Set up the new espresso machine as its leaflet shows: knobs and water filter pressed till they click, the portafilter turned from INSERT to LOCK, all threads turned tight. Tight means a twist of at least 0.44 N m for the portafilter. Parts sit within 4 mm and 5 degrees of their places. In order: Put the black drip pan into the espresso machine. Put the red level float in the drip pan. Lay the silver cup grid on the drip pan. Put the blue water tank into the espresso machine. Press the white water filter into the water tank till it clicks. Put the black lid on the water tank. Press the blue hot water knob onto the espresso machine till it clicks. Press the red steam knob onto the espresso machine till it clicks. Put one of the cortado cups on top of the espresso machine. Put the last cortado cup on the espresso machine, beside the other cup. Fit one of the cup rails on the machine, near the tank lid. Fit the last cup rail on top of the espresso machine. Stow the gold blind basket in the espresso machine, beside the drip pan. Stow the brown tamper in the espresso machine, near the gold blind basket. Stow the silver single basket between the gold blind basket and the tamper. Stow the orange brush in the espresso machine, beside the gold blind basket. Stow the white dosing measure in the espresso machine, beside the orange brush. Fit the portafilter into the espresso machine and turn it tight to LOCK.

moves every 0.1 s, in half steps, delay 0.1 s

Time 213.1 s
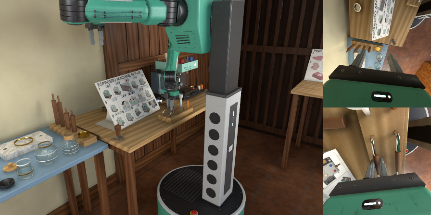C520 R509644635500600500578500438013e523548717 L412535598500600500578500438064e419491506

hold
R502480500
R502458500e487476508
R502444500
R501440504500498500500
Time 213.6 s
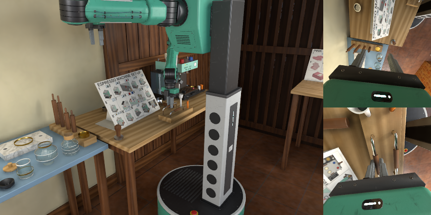C520 R509637635500600500578500438013e521544719 L412535598500600500578500438064e419491506

R495432522500490500500
R491426541500480500500
R486424561500472500500e496406548
R484426575500466500500e504394551
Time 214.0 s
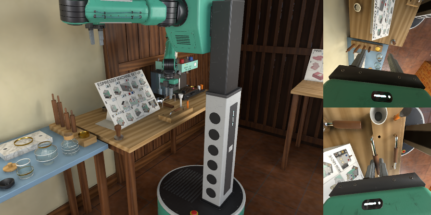C520 R507624640500600499584500446013e520535724 L412535598500600500578500438064e419491506

R484428581500466500500e517392555
R485430583500466500500e527390554
R487430583502466500500
R489430583502466500500
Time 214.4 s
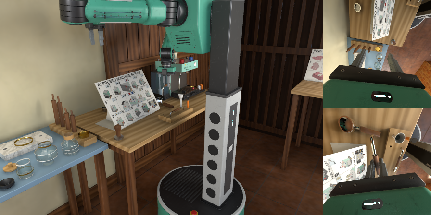C520 R503607660500600500596500472013e525507738 L412535599500600500578500438064e419491506

R491432584500466500500
R491434586500468500500e573422544 Le498500502
R491434588500468500500e587444543
R493434588502468500500
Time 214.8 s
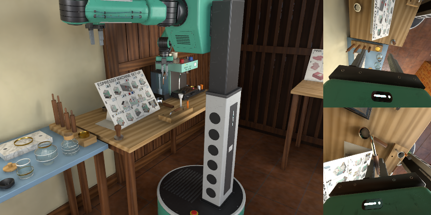C520 R501595675500600499600500492013e535493745 L412535598500600500578500438064e419491506

R495436588502466500500
R495436588502466500500
R495438588500464500500e586462521
R496440592500462500500e590486520
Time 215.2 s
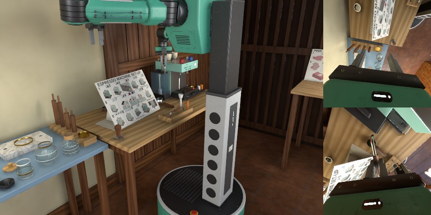C520 R499581694500600499599500516013e553481751 L412535598500600500578500438064e419491506

R502444595502460498500
R504448597502458500500
R506452598502454500500
R510458598502450500500
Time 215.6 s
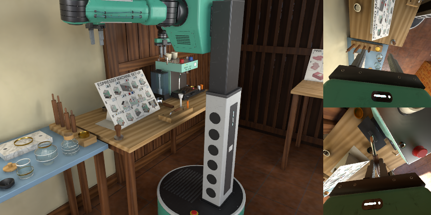C520 R499569716500600499588500548013e575476755 L412535599500600500578500438064e419491506

R514466597502448500500
R517480587500452498500e542496499
R516498565502462498500e526504501
R511514538502474500500e510510501
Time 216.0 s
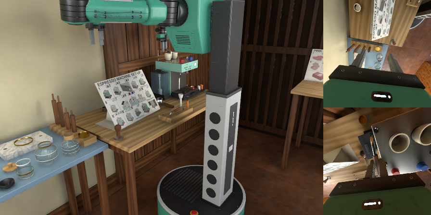C520 R501565734501600499567500574013e585476755 L412535599500600500578500438064e419491506

R506514515
R501504504
hold
hold
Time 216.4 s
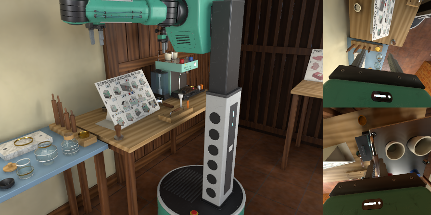C520 R502567737501600500563500578013e586477755 L412535599500600500578500438064e419491506

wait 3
R502498496
hold
R502498498
hold
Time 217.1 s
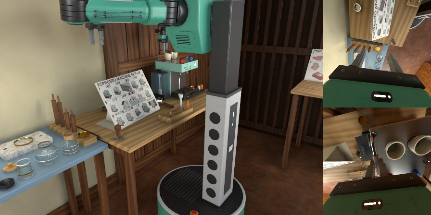C520 R502567736501600500563500578013e586477755 L412535599500600500578500438064e419491506

hold
R502500500500498500500
R502504502500498498500
R501506504500498498500
R501506504
R502508502
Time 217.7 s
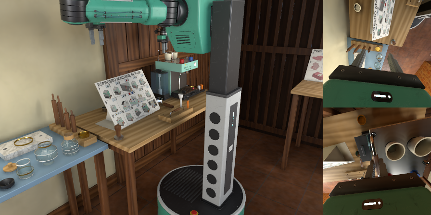C520 R502568737502600500562499579013e585478756 L412535599500600500578500438064e419491506

R502508498
R502508498
R502508498
R502508498
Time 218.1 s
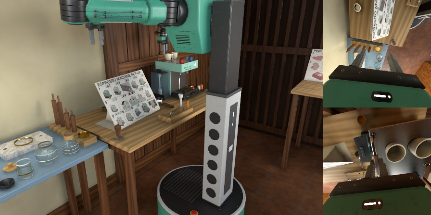C520 R502570737502600500562499579013e585478756 L412535599500600500578500438064e419491506

R502508500
R502508500
R502510500500498500500
R502508500
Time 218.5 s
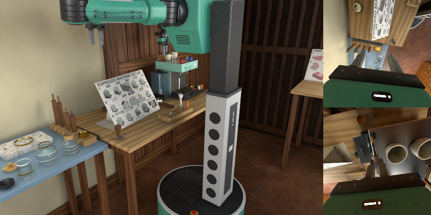C520 R502572737502600500562499579013e584479756 L412535599500600500578500438064e419491506

R502506500
hold
R502504498
hold
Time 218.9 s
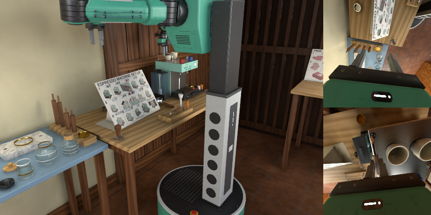C520 R502574737502600500562499579013e584480756 L412535599500600500578500438064e419491506

R502506500
R502508500e498516502
R502498500e496500499
Re496494499
hold
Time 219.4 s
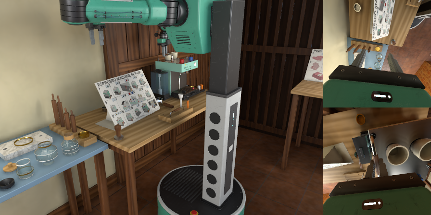C520 R502574737502600500562499579013e584480756 L412535598500600500578500438064e419491506

hold
hold
hold
R502500500500500500510
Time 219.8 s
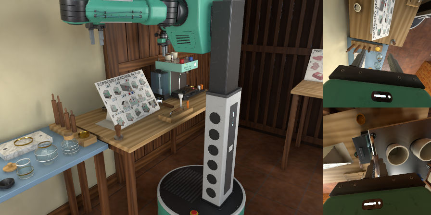C520 R502574737502600500562499579013e584480756 L412535599500600500578500438064e419491506

hold
hold
hold
hold
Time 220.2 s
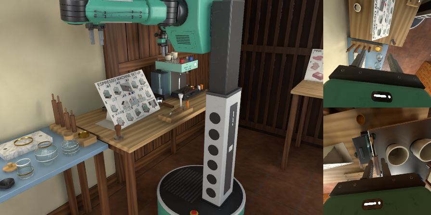C520 R502574737502600500562499579023e583480756 L412535599500600500578500438064e419491506

hold
R502494498
R502482498
R502468498
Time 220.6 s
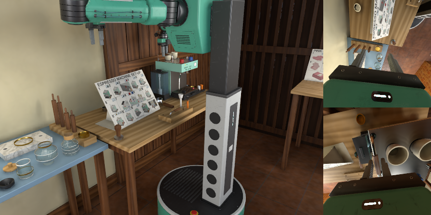C520 R502572737502600500562499579023e584479756 L412535599500600500578500438064e419491506

R502452498
R502444500
R502462500
hold
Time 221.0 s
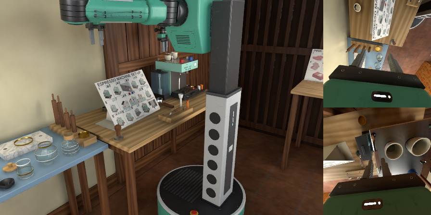C520 R502563737502600500562499579023e587476755 L412535598500600500578500438064e419491506

hold
hold
hold
R519490458502508502509
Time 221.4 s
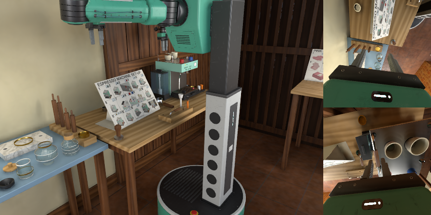C520 R501563737502600500562499579023e587477755 L412535599500600500578500438064e419491506

R535486418504518502500e508488497
R538494396504522502500e494488497
R530508393502524502500e474492499
R519524396501524504500
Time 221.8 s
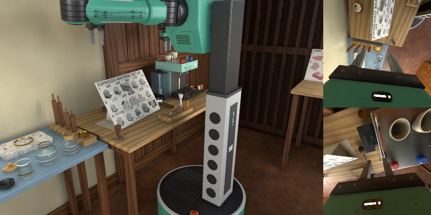C520 R507562721501600502571498571032e588475755 L412535598500600500578500438064e419491506

R513536401502524502500
R506546404502524502500
R502552404502524502500
R498556407501522504500
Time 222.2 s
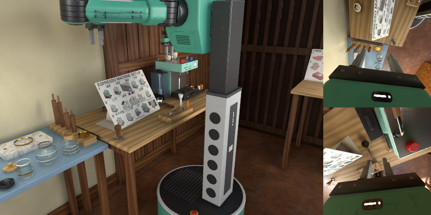C520 R509571701499600504582498557032e575476755 L412535599500600500578500438064e419491506

R498560409501524504500
R497560411504528502500e384556477
R499560411504530502500e385562469
R502560409504534502500e392578462 Le498500504
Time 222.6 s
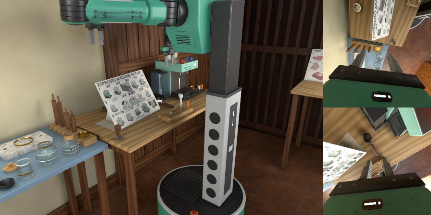C520 R508583682499600507591498541032e552486752 L412535599500600500578500438064e419491506

R506560410504538502500
R509558410506540503500
R511558411508542503500
R511556411508546501500
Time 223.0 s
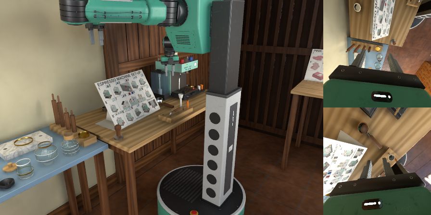C520 R509596663500599512599499515032e530505742 L412535598500600500578500438064e419491506

R513556411508548501500
R517554411508550501500
R520554410508552499500
R520554410508554497500
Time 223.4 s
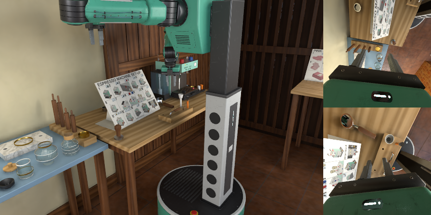C520 R512608644505598518598499480032e517527725 L412535598500600500578500438064e419491506

R520556410508554497500
R520556420508550497500
R519554434506542497500
R517552462502528498500
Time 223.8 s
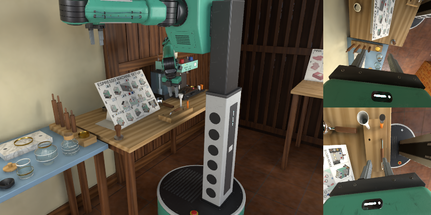C520 R516620626514597521584499445032e514547707 L412535598500600500578500438064e419491506

R514546486500514500500
R508526499
R504508501
hold
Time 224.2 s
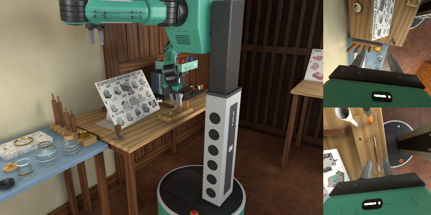C520 R518628623517596520578499438032e516555702 L412535599500600500578500438064e419491507

hold
R505518505
R511536511502500502500
R512546514
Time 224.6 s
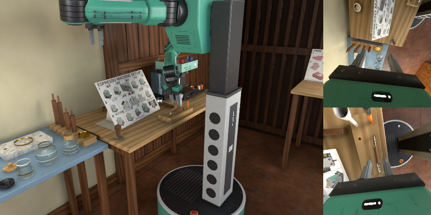C520 R518630623517596520578500438032e517556702 L412535598500600500578500438064e419491506

R511544511
R509538509
R509530507
R507526505
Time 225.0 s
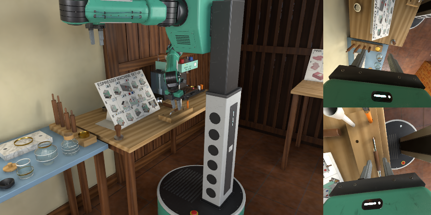C520 R520639625516596521578501438032e520559702 L412535598500600500578500438064e419491506

R505520505
R504510502
hold
R502500500
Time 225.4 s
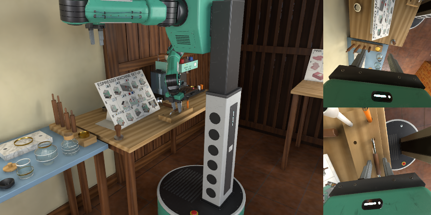C520 R520643626516596521578501438032e521560702 L412535598500600500578500438064e419491506

hold
hold
hold
R502498500500500500468
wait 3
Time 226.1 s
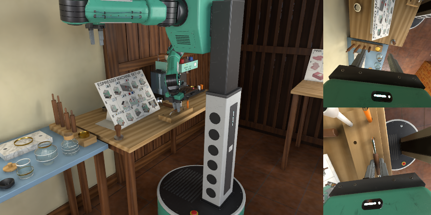C520 R520643626516596521578500438013e521560702 L412535598500600500578500438064e419491506

hold
hold
R502478500
R502456500
R502442500
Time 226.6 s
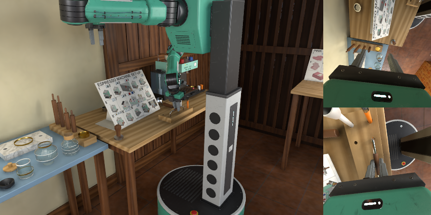C520 R520640626516596521578500438013e521559702 L412535598500600500578500438064e419491506

R503436504
R500422518
R493406535e484446542
R490400547e487434551
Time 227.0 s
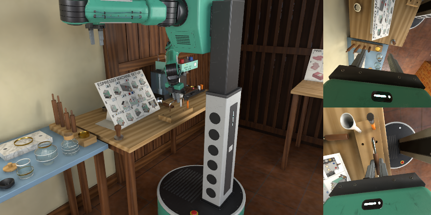C520 R520625629516597521578500438013e519554706 L412535598500600500578500438064e419491506

R489398551
R491398553
R491398555
R489398555
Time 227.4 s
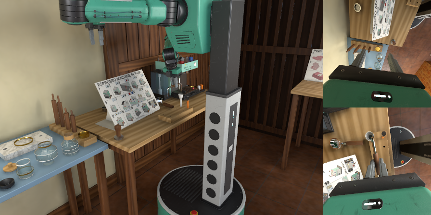C520 R517604639516597520578500438013e517540718 L412535598500600500578500438064e419491506

R489398555502500500500e501406553
R489400555e500386550
R491400557e514392550
R492402560500504500500e536408553
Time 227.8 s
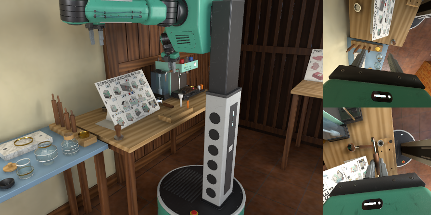C520 R514583651516597521578501437013e518521729 L412535598500600500578500438064e419491506

R494404566500510500500e553420555
R493408572500516500500e568430555
R494416578500520498500e578428554
R497422584502526498500e584408549 Le498502504
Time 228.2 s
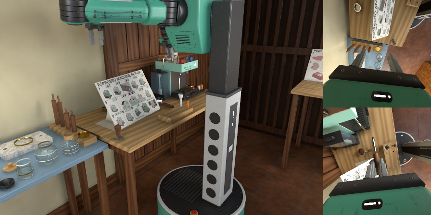C520 R512563665517597519573500431013e529504741 L412535598500600500578500438064e419491506

R499428589502532500500e595414544
R500436591500538500500e606442540
R502444597500544500500
R503450603500548500500
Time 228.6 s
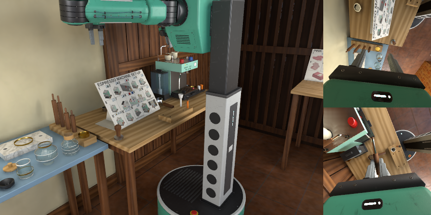C520 R511547686522597513550500413013e555486753 L412535598500600500578500438064e419492506

R504458607500554500500
R507468606500556500500
R509476606502558500500
R512482608502556500500
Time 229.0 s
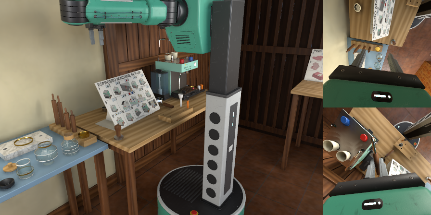C520 R511540709526597502511500401013e577485756 L412535599500600500578500438064e419491506

R516490609502554500500e575500500
R520502609500550500500
R524510610500548500500
R531522607502542500500
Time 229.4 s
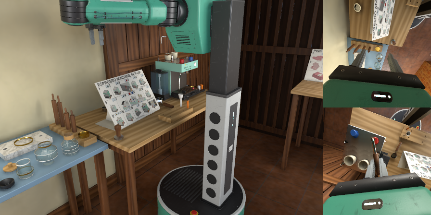C520 R515540732525597492474499404013e593487756 L412535599500600500578500438064e419492506

R533530603502538500500
R538538598502532500500
R540546594502528500500e539514493
R543554588502522500500e531516494
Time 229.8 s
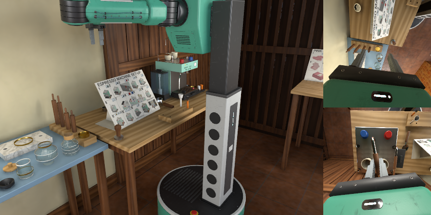C520 R521547751523597487453500412013e601490755 L412535599500600500578500438064e419492506

R543556586502518500500e529514494
R544556578500516500500
R539554570500514500500
R530550548502510500500
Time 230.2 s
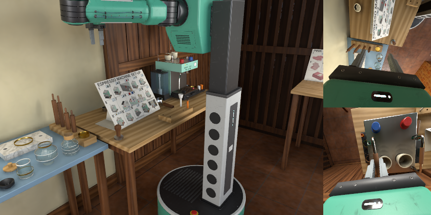C520 R530559768521596484441499419013e608493754 L412535599500600500578500438064e419491506

R517542528502506500500
R507522511
R500506500
R501498496
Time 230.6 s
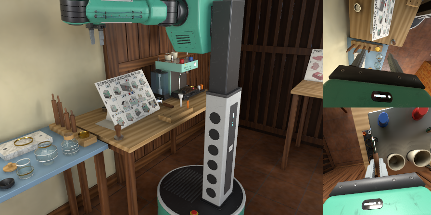C520 R533566774520597484438500422013e609495753 L412535599500600500578500438064e419491506

hold
hold
hold
R500500498
R501504496498500502500
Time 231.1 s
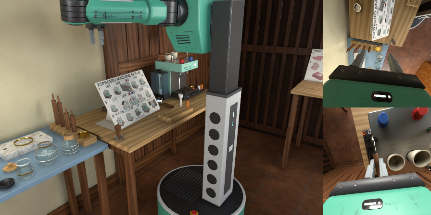C520 R533566774520597484438500422013e609495753 L412535599500600500578500438064e419491506

R501508494
R502508496
R502508496
R502510498
